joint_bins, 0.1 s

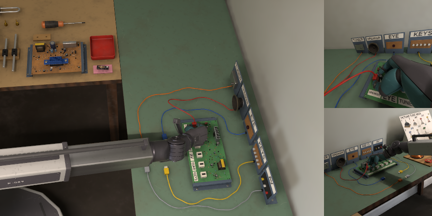R joints 13 78 252 52 -39 -5, 903 -57 49, 26 69 -68, 93 -36 -2, 0, tips 15 39 121, 17 65 123, 7 32 70, -8 29 64, -18 31 57. Torso joints 552. Base. Camera 334 -633 1396, 31 44 -84, 88 -48 7

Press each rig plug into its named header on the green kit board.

128 128 128 128 128 128 0 128 128 128 128 128 128 128 128 128 128 128 128 128 128 128 128 128 128 128
